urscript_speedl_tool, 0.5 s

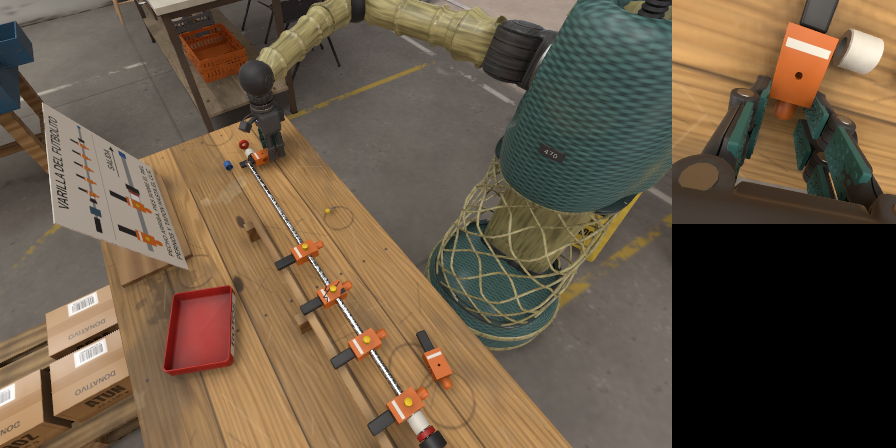R -221 702 830, 0 100 0, -51 0 86, 33. Base. Camera 734, -4 79 61, 100 4 0

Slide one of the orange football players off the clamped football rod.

speedl(in_tool([-0.001, 0.000, 0.017, 0.00, -0.01, 0.00]), a=5)
rq_move(143)
set_base([0.000, 0.000, 0.000])
